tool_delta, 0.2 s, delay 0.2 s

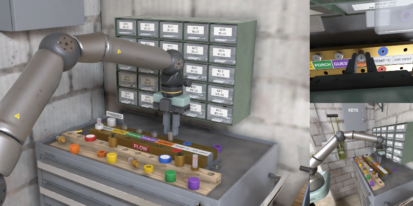R 52 432 1161, 0 100 0, 83 0 -56, 21. Camera 493, 0 28 96, 100 0 0

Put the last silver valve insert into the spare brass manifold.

R499500523500500500492
